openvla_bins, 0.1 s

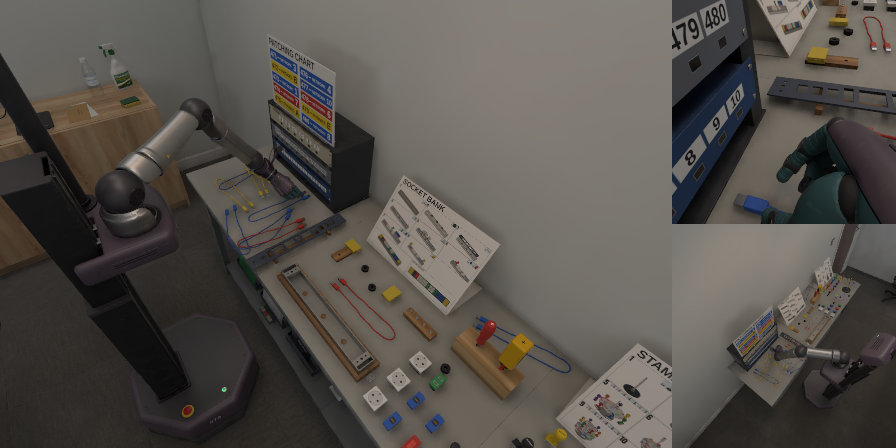R -161 -139 1571, 47 33 82, 58 58 -57, 14, tips 15 26 125, 15 67 126, 6 43 74, -10 40 66, -22 39 59. Base. Camera 1842, 2 -71 -70

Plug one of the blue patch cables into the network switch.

131 131 134 129 128 128 38 128 128 128 128 128 128 128 128 128 128 128 128 128 128 128 128 128 128
